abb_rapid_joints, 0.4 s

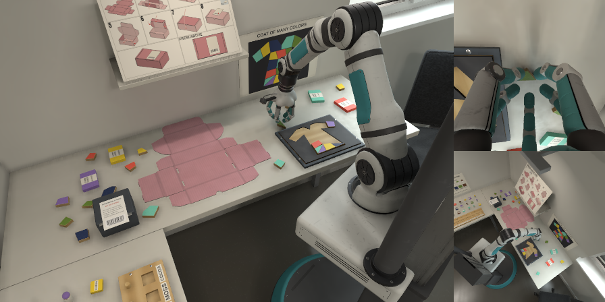R joints 25 34 102 4 38 43, 579 -235 847, 12 -1 -99, 31 -95 4, 34, tips 0 -25 147, 23 -7 146, 15 20 146, -15 20 146, -23 -7 147. Torso joints 619. Base. Camera -94 657 1688, 55 -48 -68, -69 -72 -6
MoveAbsJ [25.5,33.7,101.6,4.0,38.4,43.4], vmax, fine, tool0;
g_MoveTo 33.6;
Set_thumb [0.0,-24.6,146.7];
Set_index [23.1,-7.5,146.3];
Set_middle [14.8,20.2,146.2];
Set_ring [-14.6,20.0,146.3];
Set_little [-22.9,-7.3,146.5];
Set_torso [618.6];
Set_base [0.0,0.0,0.0];

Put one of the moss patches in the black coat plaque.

MoveAbsJ [24.8,36.5,97.3,0.7,45.5,18.9], vmax, fine, tool0;
g_MoveTo 34.3;
Set_thumb [0.0,-24.7,146.9];
Set_index [23.7,-7.6,146.6];
Set_middle [15.2,20.5,146.5];
Set_ring [-15.1,20.3,146.5];
Set_little [-23.4,-7.4,146.8];
Set_base [0.2,0.2,0.0];
